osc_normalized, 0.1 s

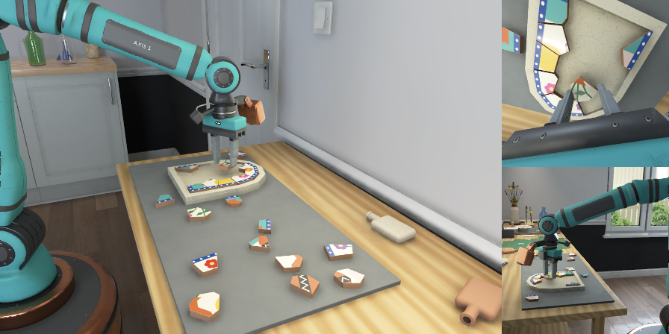R 503 -390 842, 0 0 -100, -12 99 0, 45. Camera -158 -1074 1204, 69 62 -38, 67 -75 0

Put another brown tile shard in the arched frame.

[0.000, 0.000, 0.000, -0.002, 0.001, 0.004, 0.26]
